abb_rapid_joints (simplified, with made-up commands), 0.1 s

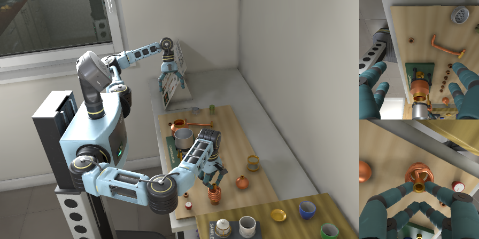R joints 88 22 -89 92 -92 90 28, 469 -37 109, 0 0 -100, -76 -65 0, 13, tips 19 -14 130, 19 15 131, -19 6 131, -19 -6 131. L joints 83 120 -71 101 -63 103 1, 253 530 221, 8 -33 -94, 97 23 0, 100, tips 18 59 131, 19 -58 131, -19 -58 131, -19 58 131. Torso joints 651. Base. Camera 521 -1026 1110, -13 81 -57, 99 10 -8
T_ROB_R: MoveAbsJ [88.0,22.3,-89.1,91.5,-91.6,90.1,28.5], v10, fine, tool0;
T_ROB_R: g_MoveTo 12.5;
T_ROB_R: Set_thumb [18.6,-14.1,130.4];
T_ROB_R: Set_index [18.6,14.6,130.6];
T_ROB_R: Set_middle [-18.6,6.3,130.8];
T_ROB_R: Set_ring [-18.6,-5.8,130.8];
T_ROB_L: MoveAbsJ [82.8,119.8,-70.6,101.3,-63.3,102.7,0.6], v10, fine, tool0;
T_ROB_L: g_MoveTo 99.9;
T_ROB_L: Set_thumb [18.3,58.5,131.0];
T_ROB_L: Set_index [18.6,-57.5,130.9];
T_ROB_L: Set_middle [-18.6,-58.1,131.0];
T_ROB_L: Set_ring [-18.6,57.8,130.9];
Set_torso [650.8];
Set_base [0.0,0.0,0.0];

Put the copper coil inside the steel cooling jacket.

T_ROB_R: MoveAbsJ [88.1,22.2,-89.0,91.5,-91.6,90.1,28.5], v10, fine, tool0;
T_ROB_R: g_MoveTo 0.0;
T_ROB_R: Set_thumb [18.6,13.9,113.4];
T_ROB_R: Set_index [18.6,-25.8,101.1];
T_ROB_R: Set_middle [-18.6,-31.2,98.3];
T_ROB_R: Set_ring [-18.6,32.2,98.3];
T_ROB_L: g_MoveTo 100.1;
T_ROB_L: Set_thumb [18.3,58.5,131.1];
T_ROB_L: Set_index [18.6,-57.9,130.8];
T_ROB_L: Set_middle [-18.6,-59.0,130.8];
T_ROB_L: Set_ring [-18.6,58.2,130.7];
